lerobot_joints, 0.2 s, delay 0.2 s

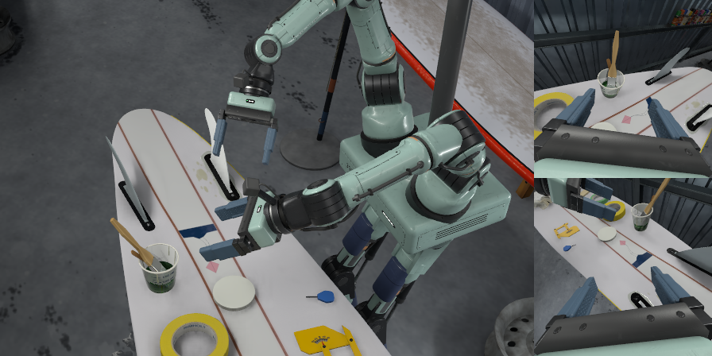R joints -54 21 -36 93 35 35 119, 469 69 1142, 45 62 -64, 81 -58 0, 94. L joints 19 24 12 66 28 47 112, 594 264 1145, 69 -48 -54, -57 -82 0, 94. Torso joints 326. Camera 889 1076 2061, -32 -67 -67, -92 39 5
{"right_j1.pos": -54.4, "right_j2.pos": 20.9, "right_j3.pos": -35.6, "right_j4.pos": 93.0, "right_j5.pos": 35.3, "right_j6.pos": 34.9, "right_j7.pos": 119.4, "right_grip.pos": 100, "left_j1.pos": 19.5, "left_j2.pos": 24.3, "left_j3.pos": 12.0, "left_j4.pos": 66.3, "left_j5.pos": 27.9, "left_j6.pos": 46.6, "left_j7.pos": 111.8, "left_grip.pos": 100, "t1.pos": 325.6}

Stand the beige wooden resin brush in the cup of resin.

{"right_j1.pos": -54.4, "right_j2.pos": 20.9, "right_j3.pos": -35.6, "right_j4.pos": 93.0, "right_j5.pos": 35.3, "right_j6.pos": 34.9, "right_j7.pos": 119.4, "right_grip.pos": 100, "left_j1.pos": 15.4, "left_j2.pos": 23.8, "left_j3.pos": 7.8, "left_j4.pos": 64.0, "left_j5.pos": 20.5, "left_j6.pos": 51.7, "left_j7.pos": 118.9, "left_grip.pos": 100, "t1.pos": 325.6}
